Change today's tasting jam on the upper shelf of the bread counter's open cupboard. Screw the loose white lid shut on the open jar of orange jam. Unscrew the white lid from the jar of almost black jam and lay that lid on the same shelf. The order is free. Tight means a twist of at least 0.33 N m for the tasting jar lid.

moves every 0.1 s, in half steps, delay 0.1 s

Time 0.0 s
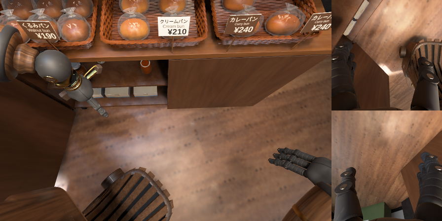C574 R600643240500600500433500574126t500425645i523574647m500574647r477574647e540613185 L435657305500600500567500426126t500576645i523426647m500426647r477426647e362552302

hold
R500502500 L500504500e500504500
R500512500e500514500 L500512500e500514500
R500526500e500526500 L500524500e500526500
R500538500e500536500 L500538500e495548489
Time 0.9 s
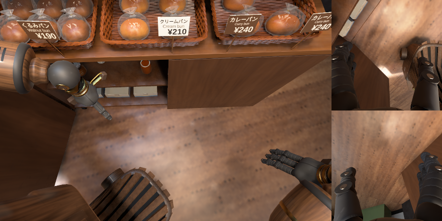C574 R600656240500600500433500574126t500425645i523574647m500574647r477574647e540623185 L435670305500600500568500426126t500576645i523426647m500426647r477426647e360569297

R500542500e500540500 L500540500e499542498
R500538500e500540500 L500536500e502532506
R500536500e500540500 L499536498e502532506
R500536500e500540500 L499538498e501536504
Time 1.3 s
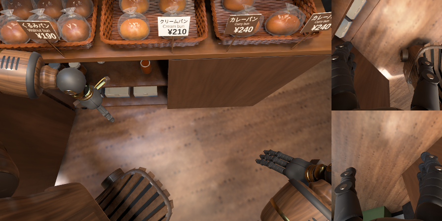C574 R600665240500600500433500574126t500425645i523574647m500574647r477574647e540632185 L434678305500600500567500426126t500576645i523426647m500426647r477426647e360578297

R500538500e500540500 L500540500e499542498
R500540500e500540500 L500540500e499544496
R500538500e500540500 L500538500e501536504
R500538500e500540500 L500538500e501538502
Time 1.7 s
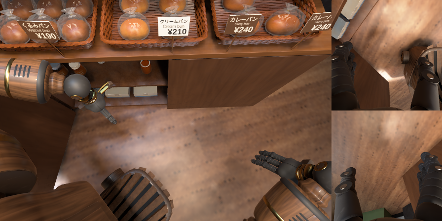C574 R600674240500600500433500574126t500425645i523574647m500574647r477574647e540641185 L434688305500600500567500426126t500576645i523426647m500426647r477426647e359587296

R500536500e500540500 L500536500e502530508
R498526501e502538501 L500526500e520488540
R500512500e502524501 L500512500e520476540
Le508490514
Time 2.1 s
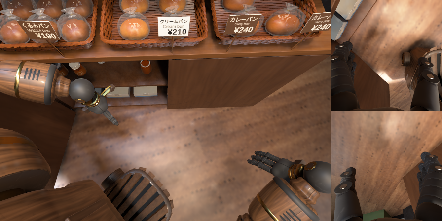C574 R600681240500600500433500574126t500425645i523574647m500574647r477574647e540649185 L434694305500600500567500426126t500576645i523426647m500426647r477426647e361591301

hold
L498500499
hold
Lt500499500i500501500m500501500r500501500
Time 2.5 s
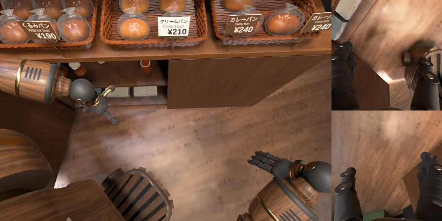C574 R600681240500600500433500574126t500425645i523574647m500574647r477574647e540650185 L434694305500600500567500426126t500576645i523426647m500426647r477426647e362590302

L501506504497500497500t500491500i500509500m500509500r500509500
L505516509493502491500t500488500i500512500m500512500r500512500
L509526516491504484500t500489500i500511500m500511500r500511500
L511532526491504476500t500491500i500511500m500511500r500511500
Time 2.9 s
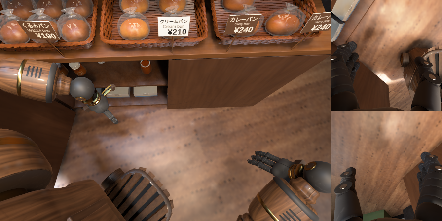C574 R600681240500600500433500574126t500425645i523574647m500574647r477574647e540650185 L435697306505600496567494426113t500567645i523436647m500436647r477436647e362590302

L514532534496504470500t500493500i500511500m500511500r500511500
L518528541501502466500t500494500i500511500m500511500r500511500
L519524545505502465500t500494500i500511500m500511500r500511500
L517518545511500466500t500493500i500511500m500511500r500511500
